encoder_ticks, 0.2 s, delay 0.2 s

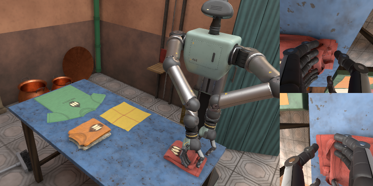R joints 83 -22 -120 45 -45 9 -110, 582 236 853, 17 31 -94, 13 -95 -29, 36, tips 0 -28 145, 23 26 146, 0 26 147, -23 26 146. L joints 92 43 -125 120 -58 -30 76, 453 233 849, 25 6 -97, -9 100 4, 36, tips 0 28 145, 23 -26 147, 0 -26 146, -23 -26 147. Torso joints 790. Base. Camera 1434 511 1716, -70 -53 -48, -63 77 6
2989,1800,684,2559,1537,2153,792,36,0,-28,145,23,26,146,0,26,147,-23,26,146,3098,2543,624,3415,1386,1710,2916,36,0,28,145,23,-26,147,0,-26,146,-23,-26,147,790,0,0,2048

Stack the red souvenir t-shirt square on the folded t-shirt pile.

2957,1798,738,2533,1534,2120,739,36,0,-28,145,23,26,146,0,27,147,-23,26,146,3078,2573,645,3419,1360,1683,2901,37,0,28,144,23,-26,146,0,-26,146,-23,-26,146,791,0,0,2048
